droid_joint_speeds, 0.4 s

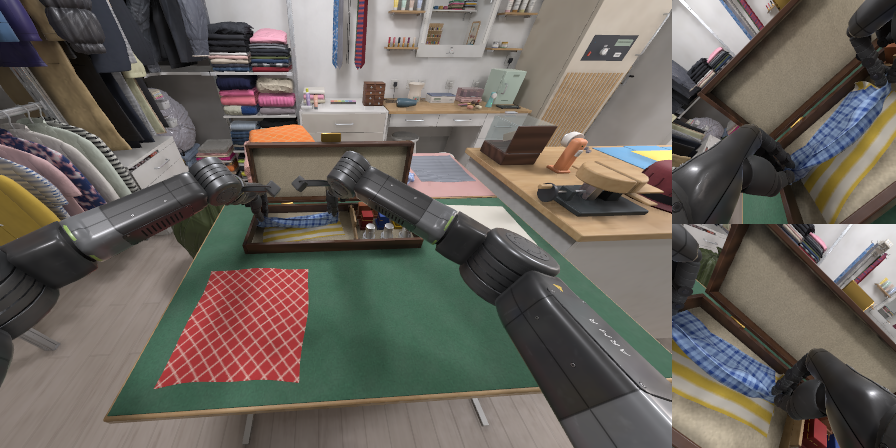R joints 90 13 -70 69 42 -72 48, 702 -26 877, 12 0 -99, 99 11 12, 0, tips 14 40 125, 24 48 125, 6 52 125, -10 43 56, -22 42 51. L joints 96 37 -82 82 55 -62 46, 689 179 875, 13 0 -99, -99 10 -13, 0, tips 15 -39 125, 23 -52 126, 2 -47 125, -10 -43 56, -22 -42 51. Torso joints 179. Base. Head -3 30. Camera 172 -4 1270, 77 -4 -64, -5 -100 1

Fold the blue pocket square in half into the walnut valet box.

[0.12, -0.04, -0.01, -0.14, -0.01, 0.09, -0.07, 1.00, 0.000, 0.000, 0.000, 0.000, 0.000, 0.000, 0.000, 0.000, 0.000, 0.000, 0.000, 0.000, 0.000, 0.000, 0.000, 0.09, -0.10, 0.00, -0.19, -0.01, 0.08, -0.07, 1.00, 0.000, 0.000, 0.000, 0.000, 0.000, 0.000, 0.000, 0.000, 0.000, 0.000, 0.000, 0.000, 0.000, 0.000, 0.000, 0.000, 0.000, 0.000, 0.000, 0.00, 0.00]
